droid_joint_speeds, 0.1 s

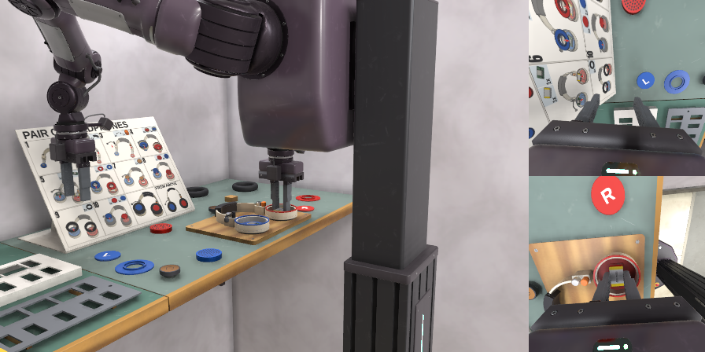R joints 89 75 -117 133 -69 -19 55, 290 -271 40, 0 0 -100, -100 -1 0, 23. L joints 111 24 -127 86 -63 21 -128, 546 158 131, 0 0 -100, -99 14 0, 61. Torso joints 785. Base. Camera -394 803 375, 55 -81 -20, -83 -56 -1

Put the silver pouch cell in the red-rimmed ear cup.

[-0.08, -0.05, -0.03, -0.07, 0.09, -0.05, -0.04, 1.00, 0.00, -0.01, 0.00, -0.02, 0.00, 0.01, 0.00, 0.44, -0.001, 0.000, 0.000, 0.00]
